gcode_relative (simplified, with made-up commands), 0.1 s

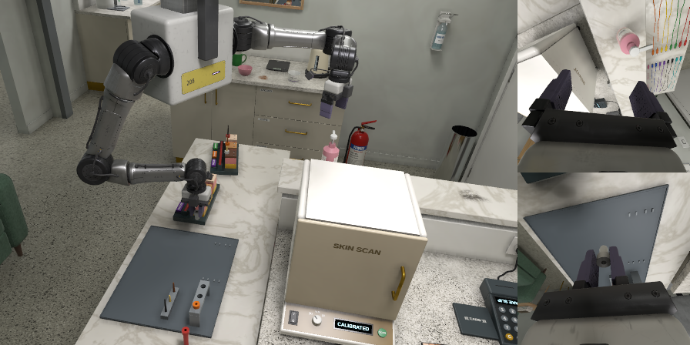R 191 -146 166, 0 0 -100, 87 49 0, 21. L 485 209 560, 0 0 -100, 0 100 0, 94. Base. Camera 1034 -961 1134, -48 68 -56, 78 62 7

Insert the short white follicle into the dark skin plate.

T1 G91 G1 X-18.2 Y16.0 Z1.4 A0.0 B0.0 C0.0 S12.8
